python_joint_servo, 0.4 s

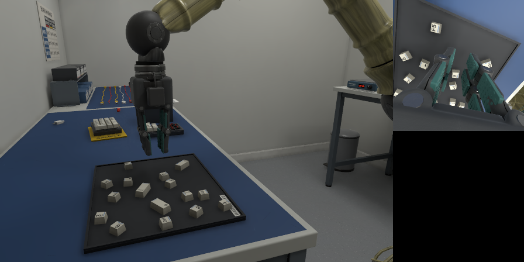R joints 145 6 26 94 -23 -57 99, 764 -43 933, 0 0 -100, -92 -39 0, 24. Torso joints 443. Camera 652 521 1129, 3 -96 -28, -100 -3 -1
arm.servo_j([2.523, 0.096, 0.461, 1.640, -0.403, -1.000, 1.732])
arm.gripper.move(0.024)
torso.move(0.443)

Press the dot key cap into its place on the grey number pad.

arm.servo_j([2.513, -0.033, 0.558, 1.613, -0.349, -0.992, 1.818])
